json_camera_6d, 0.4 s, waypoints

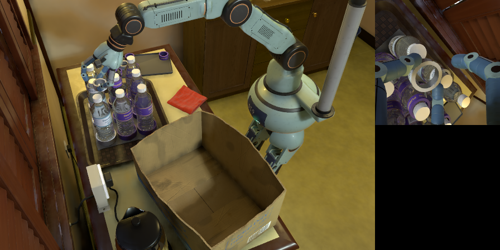R -308 -149 1164, -55 66 52, -59 -74 32, 48, tips 0 -32 146, 26 15 145, -28 17 146. Base. Camera 1021, 0 -69 -73
{"arm": {"position": [-0.308, -0.149, 1.164], "rotation": [-0.596, 0.133, -0.792, -0.589, -0.742, 0.319], "gripper": 0.048, "thumb": [0.000, -0.032, 0.146], "index": [0.026, 0.015, 0.145], "middle": [-0.028, 0.017, 0.146]}, "base": [0.000, 0.000, 0.000]}

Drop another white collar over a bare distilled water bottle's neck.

{"arm": {"position": [-0.321, -0.107, 1.168], "rotation": [-0.600, 0.136, -0.788, -0.592, -0.739, 0.323], "gripper": 0.044, "thumb": [0.000, -0.030, 0.145], "index": [0.026, 0.015, 0.146], "middle": [-0.026, 0.015, 0.145]}, "base": [0.000, 0.000, 0.000]}
